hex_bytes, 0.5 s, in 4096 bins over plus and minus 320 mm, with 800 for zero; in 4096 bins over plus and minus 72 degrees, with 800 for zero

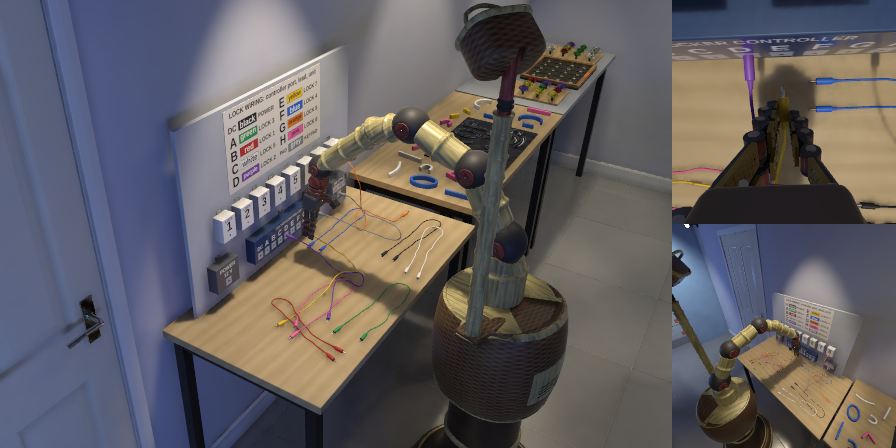R -78 1336 2047, -14 99 8, 53 0 85, 10. Base. Camera 1453, 1 54 84, 100 -1 0

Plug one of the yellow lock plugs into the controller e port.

857800834800800800FFF800800800
